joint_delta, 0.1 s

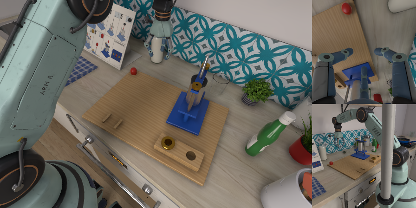R joints -6 38 62 -2 74 47, 611 59 177, 0 -1 -100, 76 -65 1, 59, tips 0 -38 146, 32 18 146, -33 19 147. Torso joints 300. Base. Camera 72 -299 590, 54 36 -77, 60 -80 5

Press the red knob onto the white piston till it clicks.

R460502545503452479499t500500500i500500500m500500500 B500500500
